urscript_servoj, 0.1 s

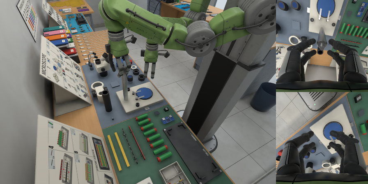R joints -14 -38 39 103 134 128 91, 319 -140 129, 2 0 -100, 55 84 1, 42, tips 19 -29 147, 18 29 147, -18 29 146, -18 -29 147. L joints -36 25 20 67 121 147 76, 498 -101 228, 0 0 -100, -17 99 1, 34, tips 19 25 146, 18 -25 147, -18 -24 146, -18 24 147. Torso joints 840. Base. Camera 649 419 614, -30 -65 -70, -91 42 0
servoj([-0.2425, -0.6654, 0.6754, 1.7968, 2.3377, 2.2380, 1.5887]) # right
rq_move(169) # right
set_thumb([0.019, -0.029, 0.147]) # right
set_index([0.018, 0.029, 0.147]) # right
set_middle([-0.018, 0.029, 0.146]) # right
set_ring([-0.018, -0.029, 0.147]) # right
servoj([-0.6218, 0.4395, 0.3516, 1.1635, 2.1050, 2.5626, 1.3263]) # left
rq_move(187) # left
set_thumb([0.019, 0.025, 0.146]) # left
set_index([0.018, -0.025, 0.147]) # left
set_middle([-0.018, -0.024, 0.146]) # left
set_ring([-0.018, 0.024, 0.147]) # left
set_torso([0.840])
set_base([0.000, 0.000, 0.0000])

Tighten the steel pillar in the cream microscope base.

rq_move(170) # right
set_index([0.018, 0.029, 0.146]) # right
servoj([-0.6146, 0.4320, 0.3042, 1.2474, 2.0496, 2.6242, 1.7813]) # left
set_middle([-0.018, -0.024, 0.147]) # left
set_base([0.000, 0.000, 0.0002])
